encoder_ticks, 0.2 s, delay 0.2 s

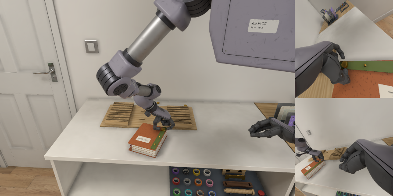R joints -35 -5 117 71 -66 -31, 212 -16 194, -19 83 -52, 92 34 20, 4, tips 15 37 125, 21 57 125, 5 57 125, -12 57 122, -30 58 110. L joints -32 37 97 74 -44 -70, 225 388 56, -1 0 -100, -63 78 1, 19, tips 15 -23 108, 23 -70 109, 5 -43 74, -11 -40 65, -27 -38 59. Torso joints 753. Base. Camera -551 30 690, 77 45 -46, 50 -87 -2
1646,1993,3379,2851,1298,1692,4,15,37,125,21,57,125,5,57,125,-12,57,122,-30,58,110,1685,2473,3147,2893,1549,1247,19,15,-23,108,23,-70,109,5,-43,74,-11,-40,65,-27,-38,59,753,0,0,2048

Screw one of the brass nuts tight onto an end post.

1646,1993,3379,2850,1299,1692,4,15,37,125,21,57,125,5,56,125,-12,57,122,-31,58,110,1604,2335,3189,2371,1778,1949,19,15,-23,108,23,-70,109,5,-44,74,-11,-40,66,-27,-38,60,753,0,0,2048
